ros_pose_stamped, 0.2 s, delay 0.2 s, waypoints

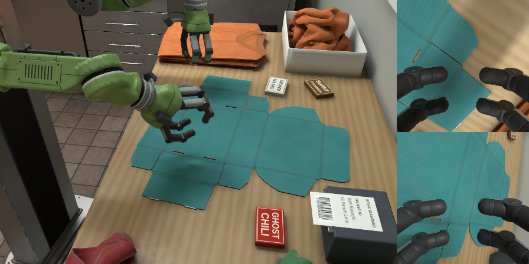R 516 -72 94, 57 51 -65, 62 24 74, 30, tips 18 -23 131, 18 23 130, -18 23 130, -18 -23 130. L 421 215 81, 3 -13 -99, -57 81 -13, 30, tips 18 23 131, 18 -23 130, -18 -23 130, -18 23 130. Base. Camera 709 -727 613, -22 75 -63, 96 28 0
right_pose: {position: {x: 0.5158, y: -0.0719, z: 0.0941}, orientation: {x: 0.465, y: 0.779, z: 0.402, w: 0.124}}
right_gripper: {position: 0.0297}
right_thumb: {thumb_x: 0.0184, thumb_y: -0.0230, thumb_z: 0.1311}
right_index: {index_x: 0.0184, index_y: 0.0227, index_z: 0.1305}
right_middle: {middle_x: -0.0184, middle_y: 0.0226, middle_z: 0.1305}
right_ring: {ring_x: -0.0184, ring_y: -0.0227, ring_z: 0.1305}
left_pose: {position: {x: 0.4212, y: 0.2146, z: 0.0810}, orientation: {x: 0.300, y: -0.951, z: 0.069, w: 0.005}}
left_gripper: {position: 0.0295}
left_thumb: {thumb_x: 0.0184, thumb_y: 0.0230, thumb_z: 0.1305}
left_index: {index_x: 0.0184, index_y: -0.0226, index_z: 0.1305}
left_middle: {middle_x: -0.0184, middle_y: -0.0226, middle_z: 0.1305}
left_ring: {ring_x: -0.0184, ring_y: 0.0226, ring_z: 0.1305}
base: {forward: 0.0000, left: 0.0000, turn_left: 0.000}

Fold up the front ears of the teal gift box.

right_pose: {position: {x: 0.4678, y: -0.0861, z: 0.0641}, orientation: {x: 0.257, y: 0.932, z: 0.242, w: 0.084}}
right_thumb: {thumb_x: 0.0184, thumb_y: -0.0229, thumb_z: 0.1311}
right_index: {index_x: 0.0184, index_y: 0.0228, index_z: 0.1303}
right_middle: {middle_x: -0.0184, middle_y: 0.0228, middle_z: 0.1303}
right_ring: {ring_x: -0.0184, ring_y: -0.0228, ring_z: 0.1303}
left_pose: {position: {x: 0.4144, y: 0.2022, z: 0.0610}, orientation: {x: 0.157, y: -0.985, z: 0.070, w: 0.006}}
left_gripper: {position: 0.0293}
left_thumb: {thumb_x: 0.0184, thumb_y: 0.0229, thumb_z: 0.1305}
left_index: {index_x: 0.0184, index_y: -0.0222, index_z: 0.1308}
left_middle: {middle_x: -0.0184, middle_y: -0.0222, middle_z: 0.1308}
left_ring: {ring_x: -0.0184, ring_y: 0.0222, ring_z: 0.1308}
base: {forward: -0.0004, left: -0.0003, turn_left: 0.000}
